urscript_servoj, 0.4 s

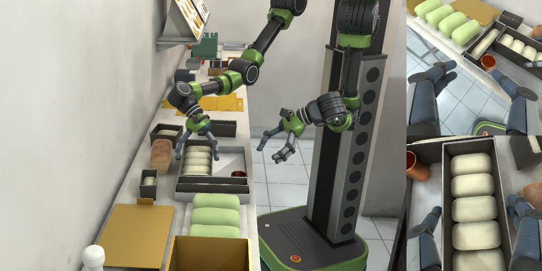R joints -23 41 52 52 -98 37, 640 171 57, 24 55 -80, 92 -39 1, 119, tips 0 -69 146, 12 67 147, -12 67 147. L joints 42 -11 131 60 -97 60, 471 371 137, 75 13 -65, 17 -99 0, 63, tips 0 41 146, 12 -40 147, -12 -39 147. Torso joints 594. Base. Camera 1093 1422 726, -32 -85 -41, -94 35 1
servoj([-0.3992, 0.7155, 0.9068, 0.9040, -1.7179, 0.6520]) # right
rq_move(15) # right
set_thumb([0.000, -0.069, 0.146]) # right
set_index([0.012, 0.067, 0.147]) # right
set_middle([-0.012, 0.067, 0.147]) # right
servoj([0.7386, -0.1864, 2.2904, 1.0437, -1.6937, 1.0450]) # left
rq_move(127) # left
set_thumb([0.000, 0.041, 0.146]) # left
set_index([0.012, -0.040, 0.147]) # left
set_middle([-0.012, -0.039, 0.147]) # left
set_torso([0.594])
set_base([0.000, 0.000, 0.0000])

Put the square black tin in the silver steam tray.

servoj([-0.3803, 0.6308, 1.1043, 0.9187, -1.7550, 0.7699]) # right
rq_move(13) # right
set_index([0.012, 0.068, 0.147]) # right
set_middle([-0.012, 0.068, 0.147]) # right
servoj([0.6625, -0.1950, 2.2953, 1.0264, -1.6650, 1.0586]) # left
rq_move(90) # left
set_thumb([0.000, 0.053, 0.146]) # left
set_index([0.012, -0.052, 0.147]) # left
set_middle([-0.012, -0.052, 0.147]) # left
set_base([0.000, 0.000, -0.0001])
